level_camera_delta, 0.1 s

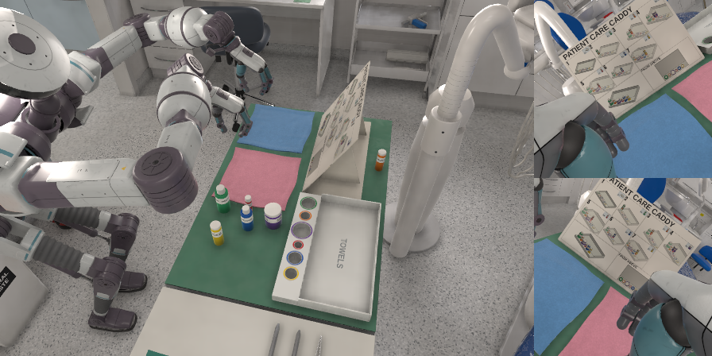R -152 851 1039, 0 100 -2, 98 -1 -18, 40, tips 22 27 153, 30 87 155, 6 88 154. L -84 851 1269, 3 100 0, -96 3 28, 41, tips 21 -26 153, 30 -87 155, 6 -88 154. Base. Camera 999, -3 73 69, 100 4 0

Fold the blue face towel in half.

R507509554501500498496t500503500i500498500m500499500 L498506537500504500496t500499500i500501500m500501500 B500500500
